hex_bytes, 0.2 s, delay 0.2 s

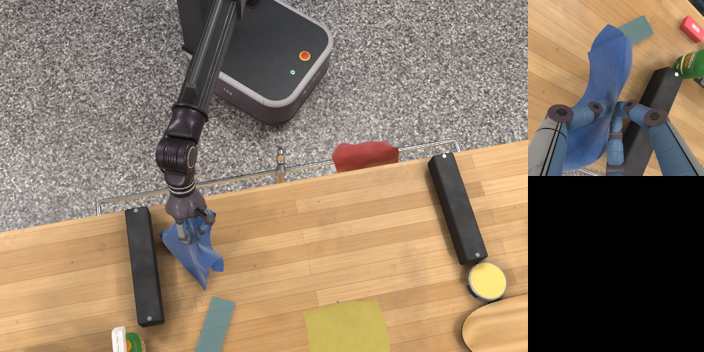R -138 1365 380, 7 87 -49, -97 -6 -23, 1, tips 0 -15 144, 5 0 145, -5 1 144. Camera 2419, 2 93 37, 100 -3 0

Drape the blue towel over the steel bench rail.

87F8067288027F4800E86800800800800800800800800800
